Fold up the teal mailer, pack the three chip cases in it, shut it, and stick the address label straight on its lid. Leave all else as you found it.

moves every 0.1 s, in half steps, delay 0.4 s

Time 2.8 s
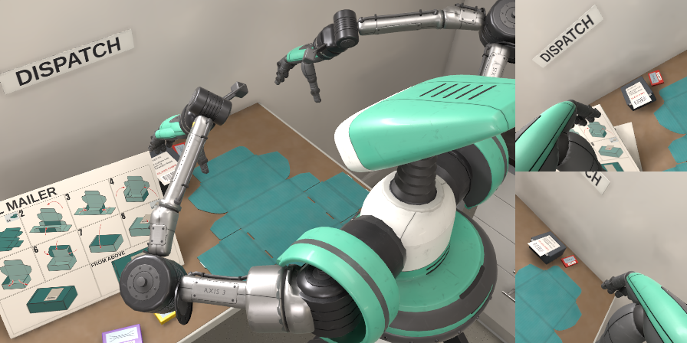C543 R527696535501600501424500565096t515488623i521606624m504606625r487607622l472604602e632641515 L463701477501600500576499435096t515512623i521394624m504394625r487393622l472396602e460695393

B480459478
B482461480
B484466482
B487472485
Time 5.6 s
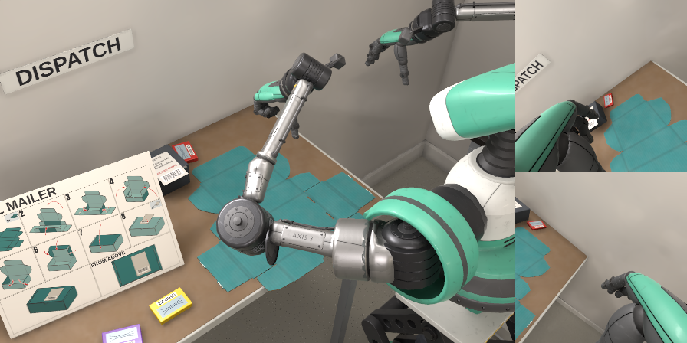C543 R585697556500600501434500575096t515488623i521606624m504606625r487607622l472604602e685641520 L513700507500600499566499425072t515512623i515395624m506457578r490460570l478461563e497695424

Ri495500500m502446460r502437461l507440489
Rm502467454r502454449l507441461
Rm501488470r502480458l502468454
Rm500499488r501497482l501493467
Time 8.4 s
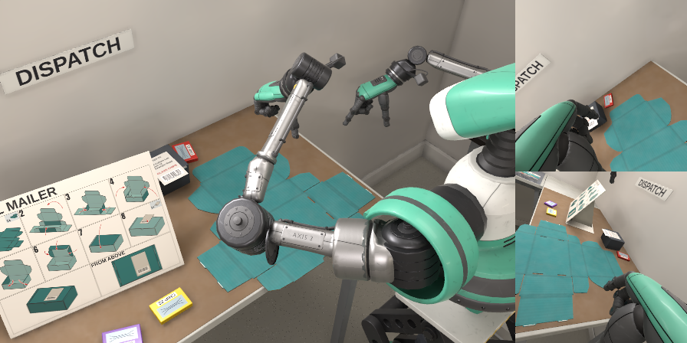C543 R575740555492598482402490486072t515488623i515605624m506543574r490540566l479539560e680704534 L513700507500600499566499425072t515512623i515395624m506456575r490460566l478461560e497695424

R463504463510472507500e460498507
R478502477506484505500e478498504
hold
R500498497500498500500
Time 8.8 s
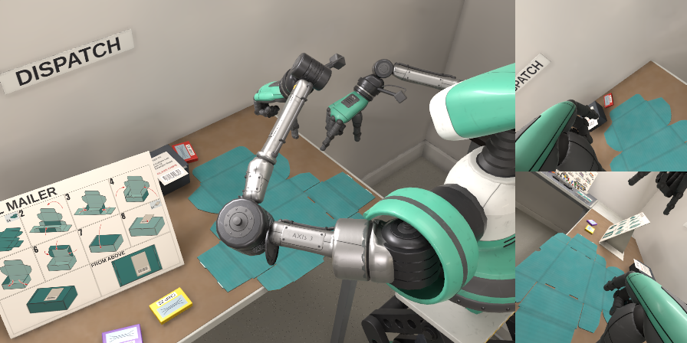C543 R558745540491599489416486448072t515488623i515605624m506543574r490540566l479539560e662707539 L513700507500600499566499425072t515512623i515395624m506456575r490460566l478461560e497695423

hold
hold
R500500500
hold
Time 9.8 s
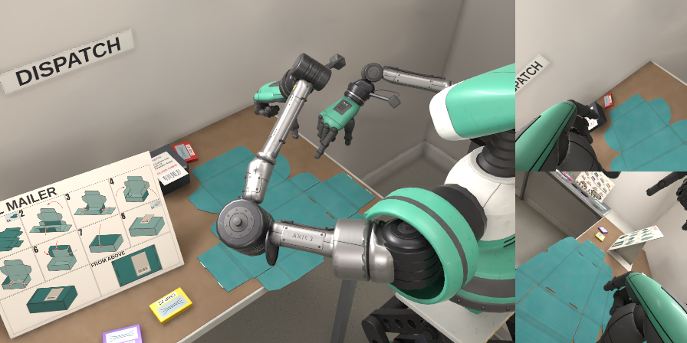C543 R554745536489599491423486438070t515488623i515603624m506543574r490540566l479539560e656707540 L513701507500600500564500423070t515512623i515397624m506456575r490460566l478461560e497696422

R490512507t500513483i500497493 L470546472505550504500t500487483i500503493
R492514509t500510485i500497498 L469548471505550504500t500490485i500503498
R489516508t500508494i500497499l500500499 L467550472505550504500t500492494i500503499
R489516508t500508503i502488496m500500498r500501498l500501498 L467552472505550504500t500492503i502512496m500500498r500499498l501499498
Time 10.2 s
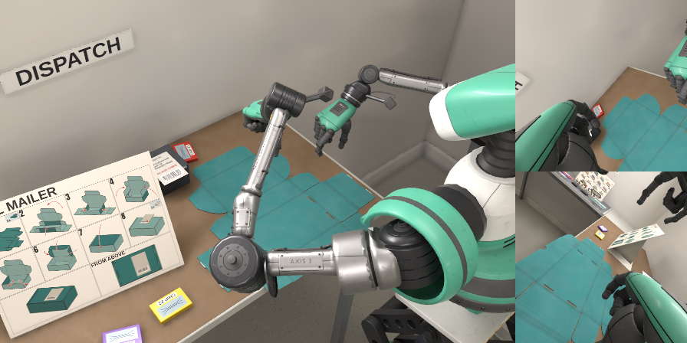C543 R552748537489599491423486438048t515501624i515584619m506543574r490540566l479539560e654708539 L508708501498600503538504407048t515499624i515416619m506456575r490460566l478461560e495702404

R488516507t500502499i500499500m501500500r500501500l500500499 L467556475505548504500t500498499i500501500m501500500r500499500l501500500
R488518507t500504497i500496499m500500499r500500499 L465562476505550504500t500496497i500504499m500500499r500500499l501500499
R487522509t500495497i499506502m500500501r500500501l500500501 L465568479505550504500t500505497i499494502m500500501r500500501l500500501
R485524511t500498498 L464574482505550504500t500502498i499497501
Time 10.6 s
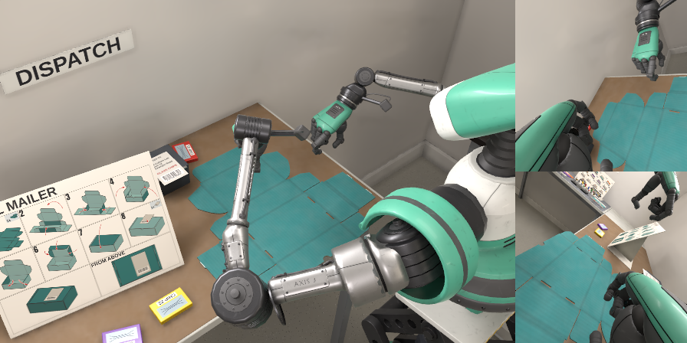C543 R550751539490599491423486438028t516516608i516576608m506543574r490540566l479539560e651709539 L501719494498600509497508400028t516484608i516424608m506456575r490460566l478461560e496704389

R484528509 L464578484505548504500i499496501
R485530511501502502500 L465582489505546504500
R487532509 L466584495505540504500i500499500e505524534
R486534508 L470586500504534505500
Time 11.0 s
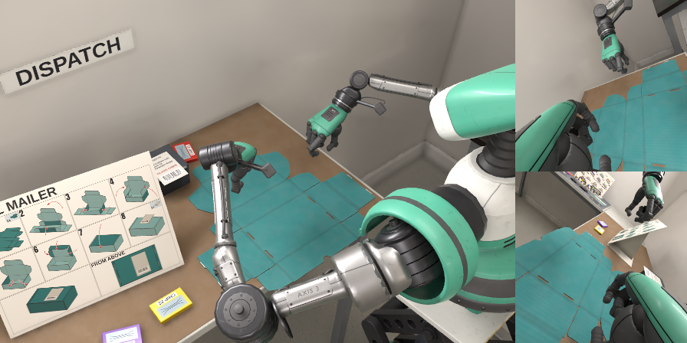C543 R547755540490599491423486438022t516521608i517571606m506543573r490540566l479539559e648711538 L494730490499599512466511407022t516479608i517429606m506456574r490460565l479461559e498707384

R486538505 L471586504504528505500
R488542507 L476588508502522503500
R489548505 L481588511501514502500
R490556503e477514489 L488588514500508503500
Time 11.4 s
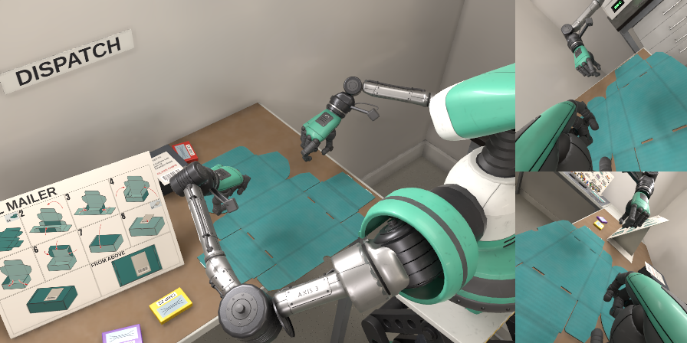C543 R544761542489599491422486439026t516518607i516575608m506543574r490540566l478539560e644713537 L487747487502599516436514424026t516482607i516425608m506456574r490459566l479461560e500713389

R493548500e483510490 L493568510500504503500
R497524500 L498532504
R500504500 L500506500
hold
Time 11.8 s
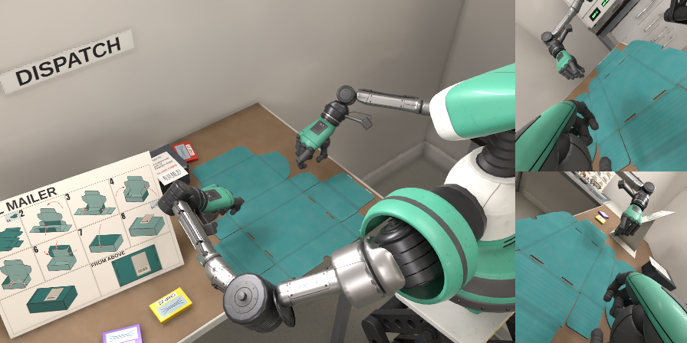C543 R541771544489599491422486439026t516518606i516575608m506543574r490540566l478539560e639716535 L481768488504598518423515438026t516482606i516425608m506456574r490459566l479461560e502719399

hold
hold
R500510500 L498510501
R501520502 L500518503
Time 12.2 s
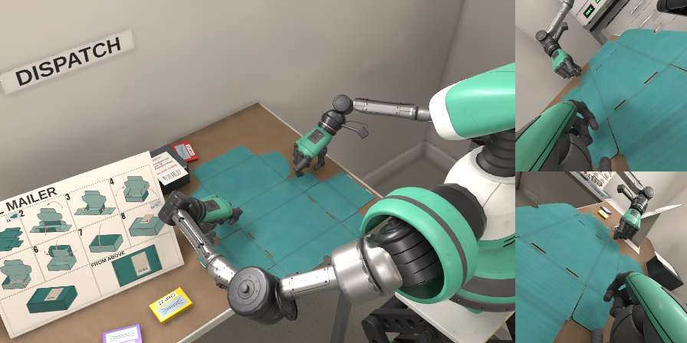C543 R540778544489599491422486439026t516518606i516575608m506543574r490540566l478539560e637718534 L480777490504598518421514440026t516482606i516425608m506456574r490459566l479461560e503721403

R501526502 L500524503
R501522502 L498522501
R500514500 L498512501
L500506500
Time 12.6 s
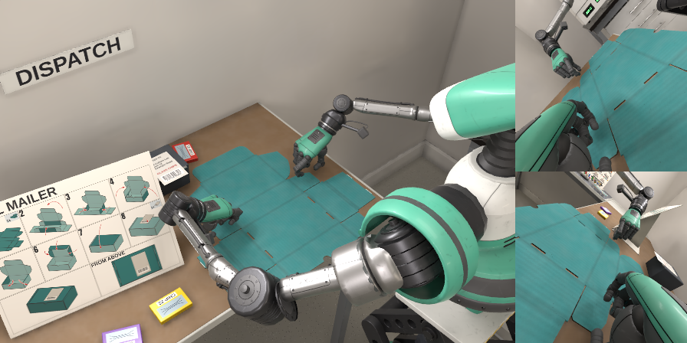C543 R540778544489599492422486439026t516518606i516575608m506543574r490540566l478539560e637718533 L479778490503598518421514440026t516482606i516425608m506456574r490459566l479461560e504721403

R500504500
Rt501500500
hold
R500506500
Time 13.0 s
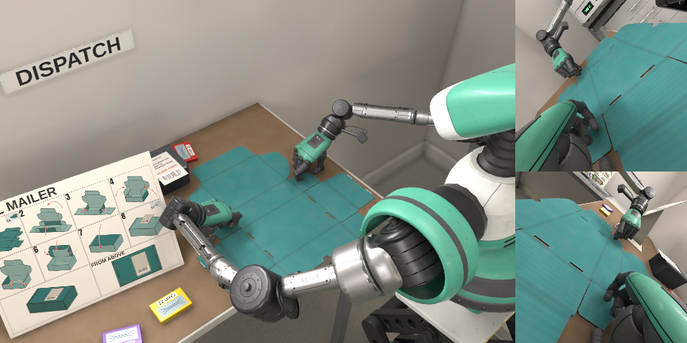C543 R540782544489599491422486439026t516518606i516575608m506543574r490540566l478539560e635720532 L479782490503598518422514439026t516481606i516425608m506456574r490459566l479461560e504722405

R500508500 Lt501500501
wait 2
R496506495t501499501 L506504505
R491502492 L510502507
R489502488502500496500 L513504511497500502500
R487504489505500494500 L512504509495500506500
R492504493504500495500 L508502507496500505500
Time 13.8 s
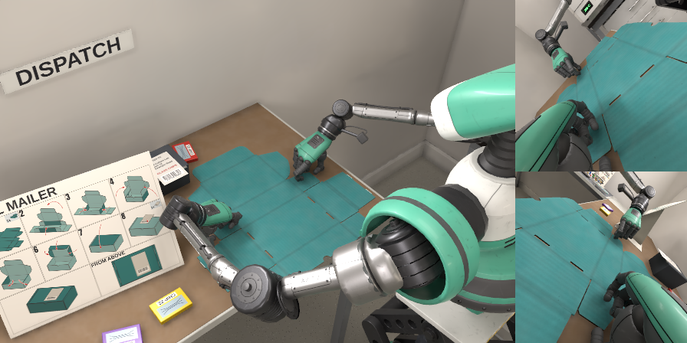C543 R540782544489599492422486439025t516519606i516575608m506543574r490540566l478539560e635720532 L479782490503598518421513439026t516481606i516425608m506456574r490459566l479461560e504722405

hold
Rt499502500 L505504504t499498499
hold
R498502497t499503500 L506504505
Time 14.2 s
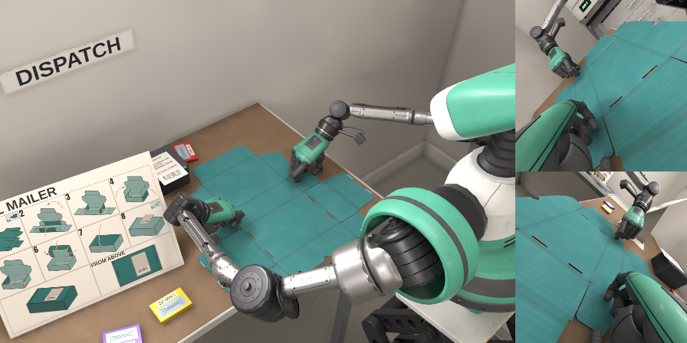C543 R539782543492599494422490439027t517517607i516575608m506543574r490540566l478539560e634719532 L481782491500599515421509439027t517482607i516425608m506456574r490459566l479461560e504722405

R505502506t499503499 L513502515499500498500t499497499
R513502521500498500500 L523502525498500497500
R518502529t500504499 L530502530496498495500
R518502529498498501500 L531502532496498495500t499496499
R518500529498498501500 L530502530496500495500
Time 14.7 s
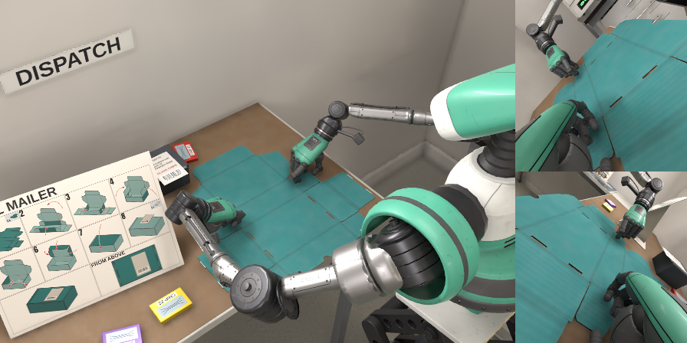C543 R539782543493600495422491439028t516517607i516575608m506543574r490540566l478539560e634719532 L481782491499599515421508439028t517483607i516425608m506456574r490459566l479461560e504722405

R519500526t500504499 L530502530496500495500
R517500527500498500500 L530500530495500496500t500496499
R517500527 L530500530495498496500
R518500529498498501500t500504499 L531500532496498495500
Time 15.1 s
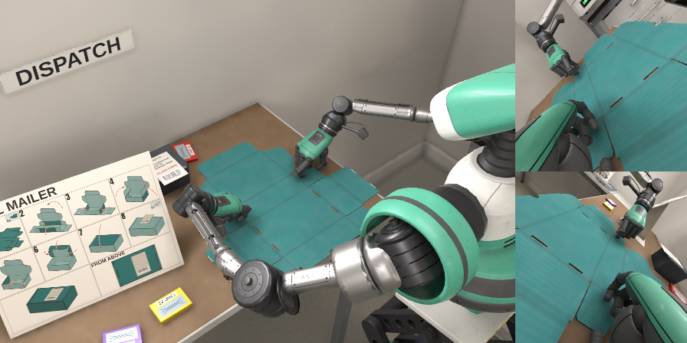C543 R543782549493600495422491438027t516518607i516575608m506543574r490540566l478539560e635718533 L486782496501599512422508437027t516483607i516425608m506456574r490459566l479461560e505722409

R519500526498498501500 L530500530496500495500t500495499
R517500527500498500500 L530500530496500495500
R516500525500498500500 L528500529496498495500t499495498
R509500516 L520500520
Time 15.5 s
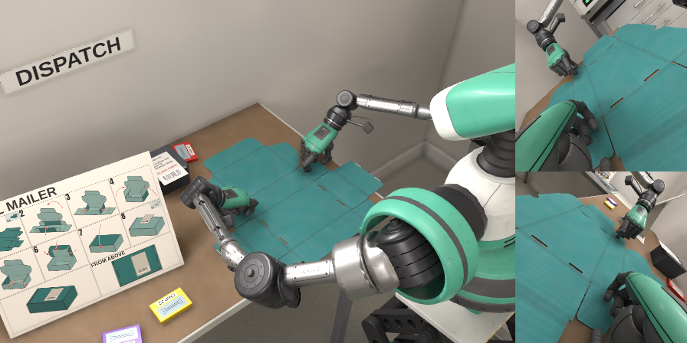C543 R547783554493600495423492437026t516518607i516575608m506543574r490540566l478539560e635717534 L490782501503600509423508437027t516483607i516425608m506456574r490459566l479461560e506723413

hold
R498498497
hold
hold
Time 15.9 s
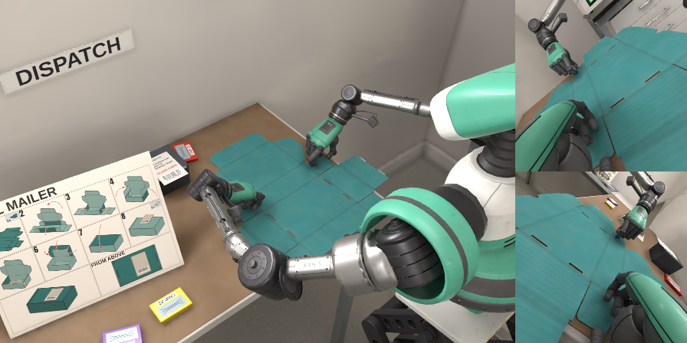C543 R551783560493600494424491436026t516518606i516575608m506543574r490540566l478539560e635717534 L495782506506600506424508435027t517482607i516425608m506456574r490459566l479461560e508723419

R494496495505498496500e499490506 L508496507496500505500e494492502
R492494493510498490500 L508492507491500512500
R491486492513498483500 L509486508487500517500
R490480490514500482500t500505498 L509480508486500518500
R486468488507500492500 L513468511495500506500
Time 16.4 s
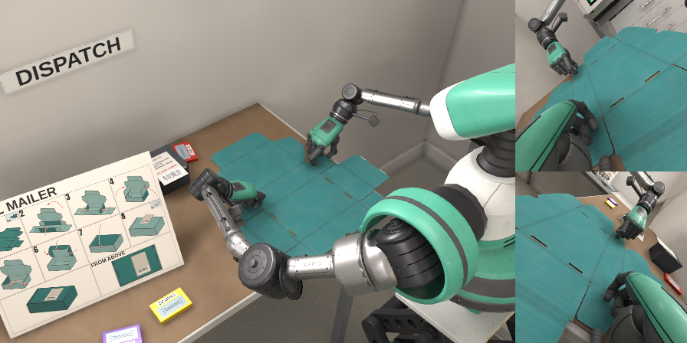C543 R552783561493600494424491436026t516518607i516575608m506543574r490540566l478539560e635716534 L495782507506600505425508435025t516481606i516425608m506456574r490459566l479461560e508723419

R483458483495498506500 L518456514505502494500
R475452476488498514500t500506497 L527452520512502486500t499497498
R468456469485500516500 L533456525514500482500
R461466464483500517500 L540466530514500482500
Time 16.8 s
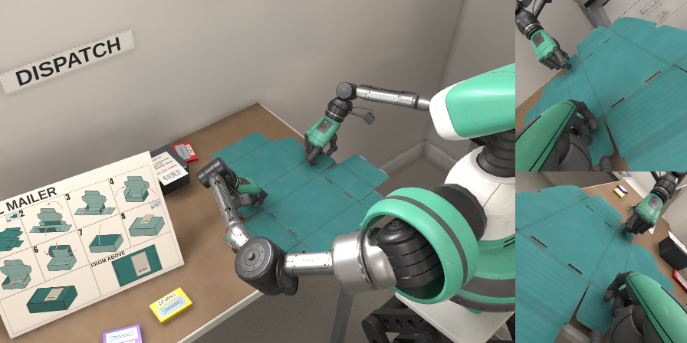C543 R552780561505600504424506436027t516517607i516575608m506543574r490540566l478539560e635713536 L496780507495600496425493435026t517481607i516425608m506456574r490459566l479461560e506720420

R456478460485498516500t500505498 L542476536513502483500
R456492460t501502499 L543490538508502487500t501499500
R458502464t501500500 L543500538
R461508467t502498502 L540508535t501502501
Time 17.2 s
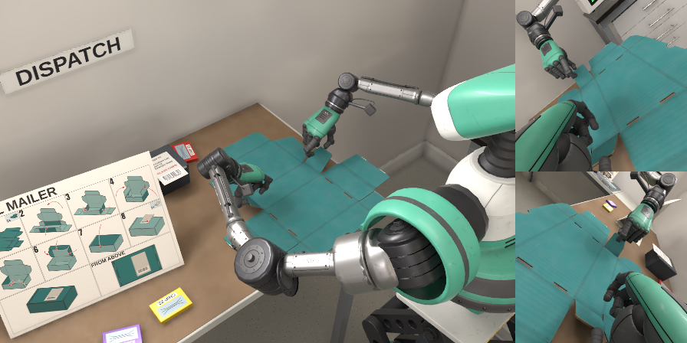C543 R547769557495600496424494436024t516520605i516575608m506543574r490540566l478539560e636712537 L500769511504600504425506434025t516480606i516425608m506456574r490459566l479461560e506719419

R466512470t502496502e477502492 L537516530500500500500t501504502
R475530479t502495502e481506491 L525532521t501505502
R483544487t501496502e482512489 L515548511t501505502
R492550493t500497502 L508550507t500503501
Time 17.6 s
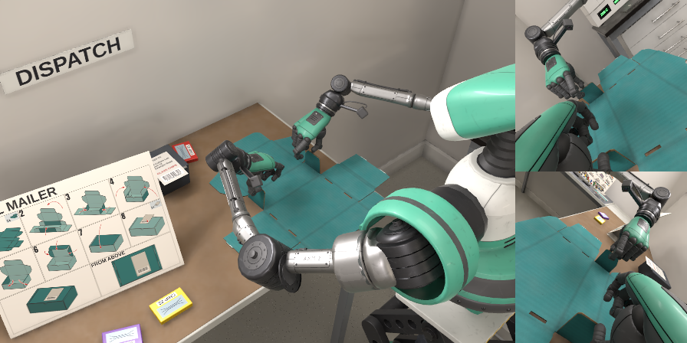C543 R538767549490599492425487435020t516524604i516575608m506543574r490540566l478539560e633713535 L509766519511599509425514436021t516477604i516425608m506456574r490459566l479461560e508721423

R496544498t500498501 L502544503
R500538500 L503538500
R500526500 L502528499
R500514500t499499501 L500514500
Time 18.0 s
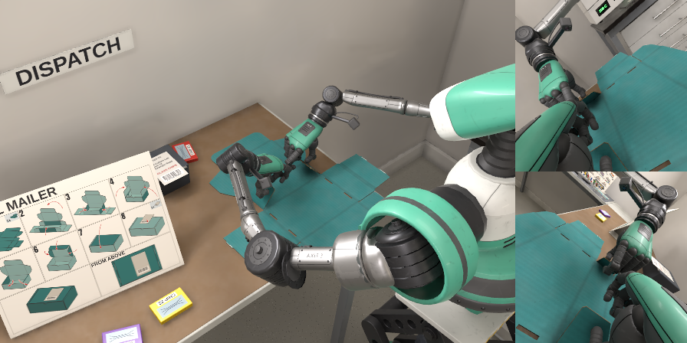C543 R533774546490599491425486435025t518519606i516575608m506543574r490540566l478539560e628715533 L514773523510599509425514435026t517482606i516425608m506456574r490459566l479461560e511723427

R500502500 L500502500
R502482499 L499482498t499500500e489490495
R505460504 L494460495
R520448517 L478446484
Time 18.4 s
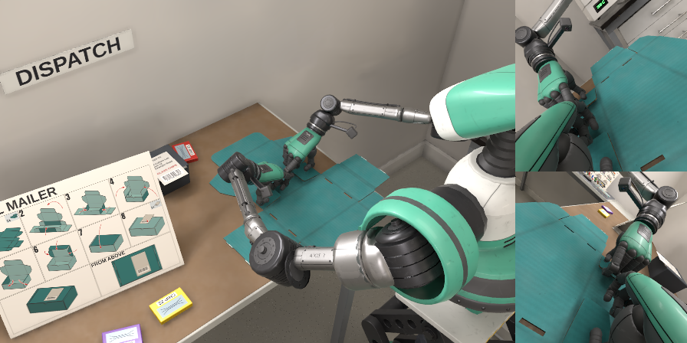C543 R533781545490599491425486436026t518518606i516575608m506543574r490540566l478539560e625717531 L514780523510599509425514435027t517482607i516425608m506456574r490459566l479461560e514725428

R537448530498500501500t500501499 L465448469t500499500
R551448539 L450448459
R562450537 L449450451
R585462507e594486520 L476460421
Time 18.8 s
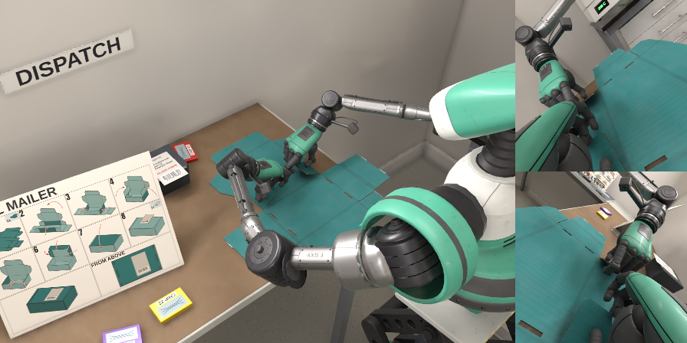C543 R534775546490599491425486435027t517517607i516575608m506543574r490540566l478539560e627716532 L513775522510599509425514435027t516483607i516425608m506456574r490459566l479461560e512723427

R606476469 L513474389
R617494437 L543494372
R614510422 L558508373e496492362
R607530416 L566528380e503480369
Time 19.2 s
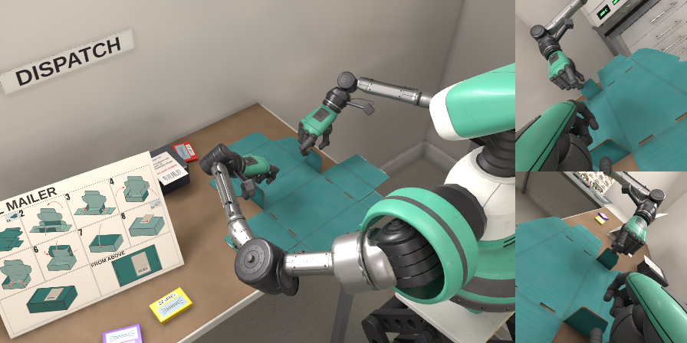C543 R543766553489599491425486436026t517518607i516575608m506543574r490540566l478539560e637713536 L504765515510599510425514435026t516482607i516425608m506456574r490459566l479461560e506720420

R599544418 L566544390
R583566424496500498500 L562566405
R564578436 L556578424
R538556460 L534556455
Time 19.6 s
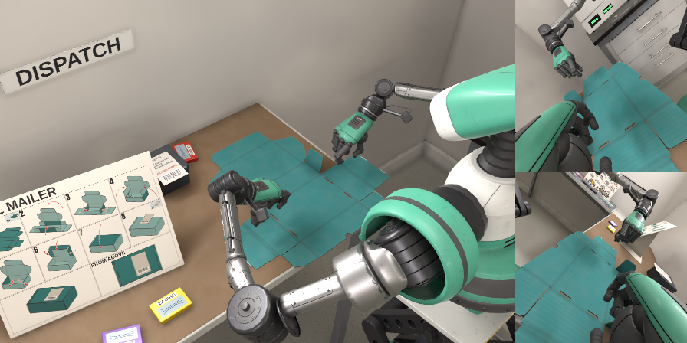C543 R569764541489599492425486436026t517518606i516575608m506543574r490540566l478539560e665711536 L513763487509599510425513436026t516482607i516425608m506456574r490459566l479461560e503720392

hold
R500502500 L500502500
R500500503500500500500
hold
